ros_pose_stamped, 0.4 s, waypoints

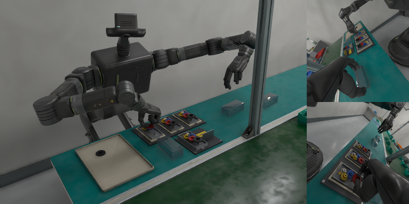R 480 -83 42, 0 -1 -100, 0 100 -1, 1, tips 17 35 106, 19 56 108, 7 45 63, -10 42 56, -22 42 51. L 502 380 121, 0 0 -100, -17 99 0, 59, tips 15 -10 125, 24 -84 125, 6 -84 125, -10 -40 66, -21 -39 60. Base. Camera 1400 -604 661, -78 46 -43, 54 84 -7
right_pose: {position: {x: 0.4796, y: -0.0834, z: 0.0419}, orientation: {x: 0.001, y: -1.000, z: 0.003, w: 0.000}}
right_gripper: {position: 0.0005}
right_thumb: {thumb_x: 0.0174, thumb_y: 0.0347, thumb_z: 0.1059}
right_index: {index_x: 0.0192, index_y: 0.0558, index_z: 0.1077}
right_middle: {middle_x: 0.0065, middle_y: 0.0447, middle_z: 0.0627}
right_ring: {ring_x: -0.0099, ring_y: 0.0420, ring_z: 0.0562}
right_little: {little_x: -0.0218, little_y: 0.0416, little_z: 0.0510}
left_pose: {position: {x: 0.5019, y: 0.3803, z: 0.1208}, orientation: {x: 0.085, y: -0.996, z: 0.002, w: 0.000}}
left_gripper: {position: 0.0595}
left_thumb: {thumb_x: 0.0152, thumb_y: -0.0098, thumb_z: 0.1246}
left_index: {index_x: 0.0238, index_y: -0.0843, index_z: 0.1253}
left_middle: {middle_x: 0.0062, middle_y: -0.0842, middle_z: 0.1255}
left_ring: {ring_x: -0.0096, ring_y: -0.0403, ring_z: 0.0660}
left_little: {little_x: -0.0212, little_y: -0.0390, little_z: 0.0598}
base: {forward: 0.0000, left: 0.0000, turn_left: 0.000}

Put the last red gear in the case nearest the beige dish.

right_pose: {position: {x: 0.4781, y: -0.0837, z: 0.0271}, orientation: {x: 0.002, y: -1.000, z: 0.003, w: 0.000}}
right_thumb: {thumb_x: 0.0183, thumb_y: 0.0386, thumb_z: 0.1039}
right_index: {index_x: 0.0192, index_y: 0.0527, index_z: 0.1056}
right_middle: {middle_x: 0.0066, middle_y: 0.0447, middle_z: 0.0627}
right_ring: {ring_x: -0.0099, ring_y: 0.0430, ring_z: 0.0552}
right_little: {little_x: -0.0214, little_y: 0.0416, little_z: 0.0509}
left_pose: {position: {x: 0.5020, y: 0.3803, z: 0.1207}, orientation: {x: 0.085, y: -0.996, z: 0.002, w: 0.000}}
left_gripper: {position: 0.0598}
left_thumb: {thumb_x: 0.0154, thumb_y: -0.0093, thumb_z: 0.1246}
left_index: {index_x: 0.0237, index_y: -0.0837, index_z: 0.1253}
left_middle: {middle_x: 0.0062, middle_y: -0.0839, middle_z: 0.1254}
left_little: {little_x: -0.0208, little_y: -0.0389, little_z: 0.0596}
